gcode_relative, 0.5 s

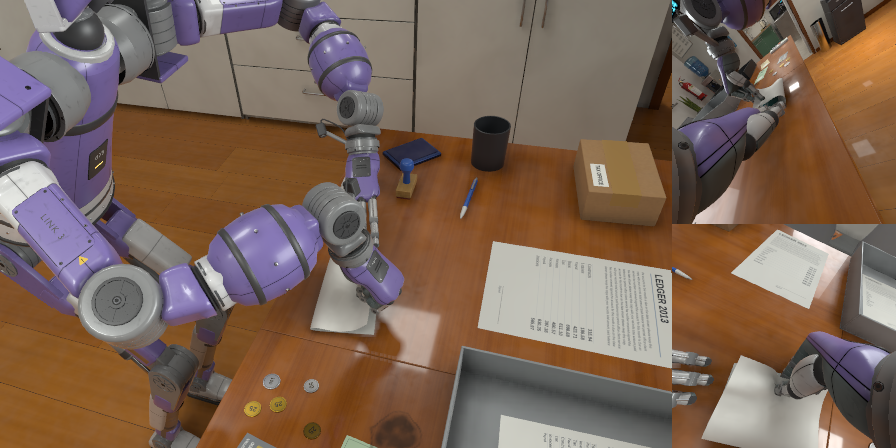R 557 -52 773, -38 21 -90, 92 -4 -40, 0, tips 15 40 125, 16 53 126, 6 43 69, -10 41 61. L 486 145 751, 7 -5 -100, -26 96 -7, 29, tips 55 -104 74, 27 -143 97, 5 -153 103, -18 -145 97. Camera 752 -635 1465, -29 70 -65, 95 32 -7

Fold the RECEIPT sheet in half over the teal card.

T1 G91 G1 X-1.4 Y3.5 Z0.3 A0.0 B0.0 C3.8 S0.0
T2 G91 G1 X-0.1 Y0.2 Z0.0 A0.0 B0.0 C0.0 S29.5
